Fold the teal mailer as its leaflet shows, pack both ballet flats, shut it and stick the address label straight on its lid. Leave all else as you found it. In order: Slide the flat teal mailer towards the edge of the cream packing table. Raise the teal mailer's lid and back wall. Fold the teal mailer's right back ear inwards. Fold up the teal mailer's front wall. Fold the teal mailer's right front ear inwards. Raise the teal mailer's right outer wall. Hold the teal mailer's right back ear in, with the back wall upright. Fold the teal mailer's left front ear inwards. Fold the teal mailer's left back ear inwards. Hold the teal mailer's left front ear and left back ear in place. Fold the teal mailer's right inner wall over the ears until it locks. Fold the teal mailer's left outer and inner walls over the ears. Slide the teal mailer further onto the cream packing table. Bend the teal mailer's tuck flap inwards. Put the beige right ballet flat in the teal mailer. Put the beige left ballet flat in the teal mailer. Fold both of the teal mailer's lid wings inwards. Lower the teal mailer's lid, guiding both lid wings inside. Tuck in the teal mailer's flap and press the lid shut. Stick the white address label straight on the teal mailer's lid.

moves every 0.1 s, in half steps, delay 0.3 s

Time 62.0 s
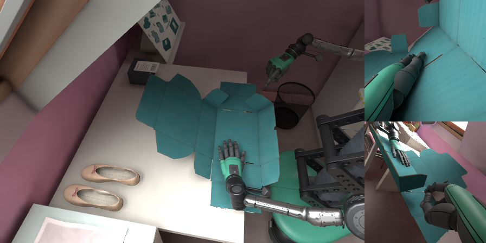C552 R603694456468593480422462450000t533578595i529610621m505540564r490538559l478538554e713661451 L550724366501590544495544410029t555396575i527357597m504347602r482356598l460379587e613657295

R474610484494516519500e448540473
R443574482497510512500 Ll500498497
R423536486498504506500 Li500511511m500513513l500498496
R417504490 Lr502503503l500498496
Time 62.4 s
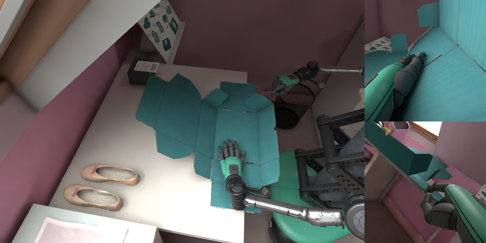C552 R611720456443579477426439471000t533578595i529610621m505540564r490538559l478538554e718660438 L550724366501590544495544410029t555396575i527357597m504347602r482356598l460379587e613657295

R432474497502498496500 Lm500513513l499498496
R463442504505490493500 Lt499500500l499498495
R482422507506476492500i500499501e519478582 Lm500513512l499497494
R478420506506462485500 Lt499500500m500512512l499496493
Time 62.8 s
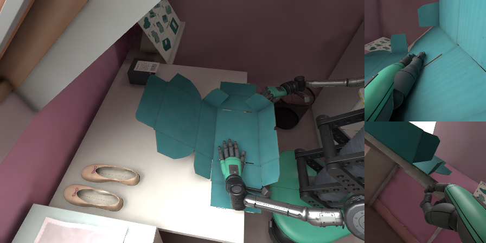C552 R597730453437574478429433477000t533578595i529610621m505540564r490538559l478538554e704669436 L550725365501590544495544410030t555396574i527356597m504346602r482355597l461378587e613657295

R470426500508454482500i499502500 Lm500513512r502504504l500498498
R464434493512450481500 Lm500513513
R461440483515448480500i500503499 Lr502504505
R460446472518450479500 Lt499500501r502505506
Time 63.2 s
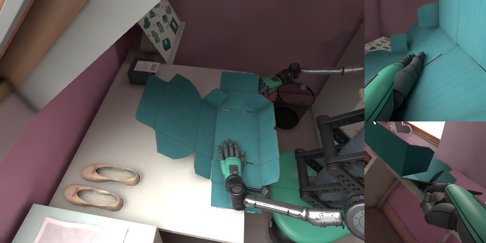C552 R591715453447580471430439462000t533578595i529607622m505540564r490538559l478538554e705665453 L550725365501590544496544410029t554396574i527356597m504346602r482355597l460376584e613657295

R462456462519458482500i500503499 Lm500513512r501505505
R467468455517468486500 Lt498500501r501504505
R484484471510486491500 Lt497500500i499512511m500513512
R512506507500514500500i501504498
